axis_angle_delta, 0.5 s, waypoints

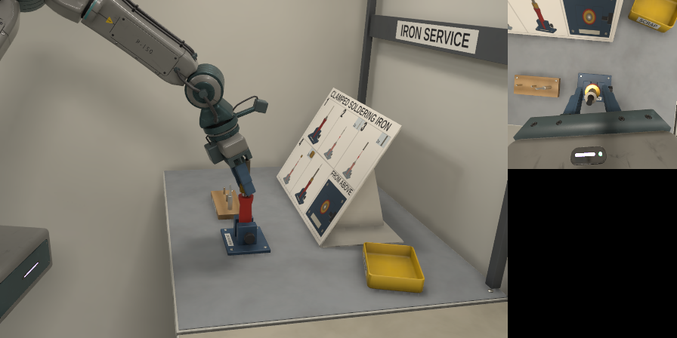R 546 316 133, 34 17 -92, 43 -90 0, 37. Camera 630 -630 504, -7 94 -33, 100 8 3

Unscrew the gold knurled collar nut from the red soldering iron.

position: 0.1 -0.1 0.0; rotation: 0.01 0.00 1.00 4.5; gripper: 0.0
